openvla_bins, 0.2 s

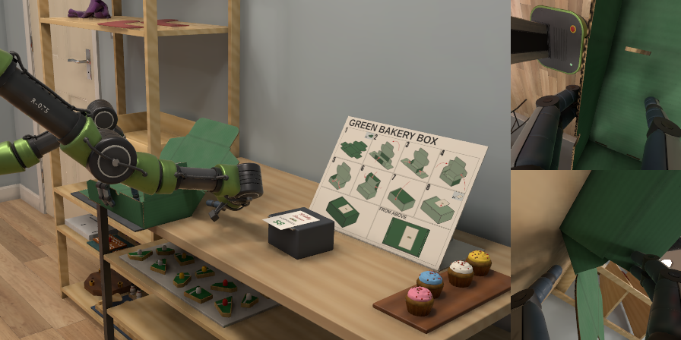R -150 54 1724, -74 -8 67, -49 -63 -61, 100, tips 0 -59 145, 12 58 147, -12 58 147. L -385 84 1754, -13 99 3, 67 6 74, 76, tips 0 80 143, 12 -13 146, -12 -12 147. Base. Camera 614, 1 -96 -28

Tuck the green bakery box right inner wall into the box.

123 127 129 128 129 129 156 128 134 128 128 122 128 128 123 128 128 128 128 128 128 128 123 128 128 128 128 128 128 128 128 128 128 128 128
